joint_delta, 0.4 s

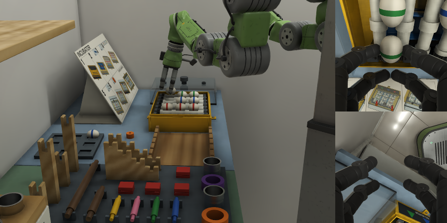R joints 20 -25 97 43 117 151 -69, 450 -333 988, 0 0 -100, -97 24 0, 34, tips 18 -25 147, 18 25 147, -18 25 147, -18 -25 146. L joints -27 7 67 30 30 -123 18, 569 10 937, 17 14 -97, -66 75 0, 25, tips 19 20 146, 18 -21 146, -18 -9 142, -18 8 142. Torso joints 735. Base. Camera -457 1001 1363, 67 -65 -34, -70 -71 -2

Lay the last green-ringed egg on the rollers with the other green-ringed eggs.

R500500500500500500500501t500500500i500500500m500501500r500500500 L501500495501496507496485t500491497i500514496m500500500r500499500 B500500500
